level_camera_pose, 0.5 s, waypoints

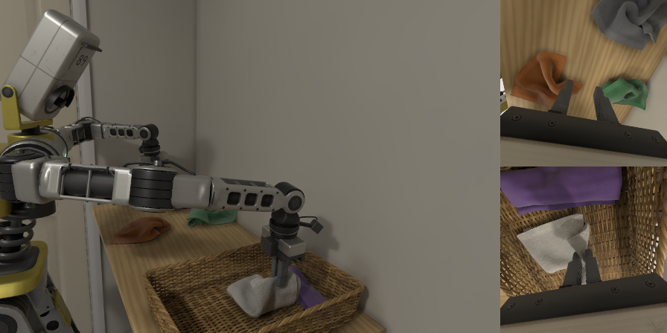R 85 428 728, -3 100 6, 52 7 -85, 8. L -366 362 1319, 13 99 6, 86 -14 48, 37. Base. Camera 532, 1 21 98, 100 -4 0
R521607432497600506552507415008 L409590580513599506586486548037 B500500500

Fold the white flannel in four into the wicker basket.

R515608441499600502556502417005
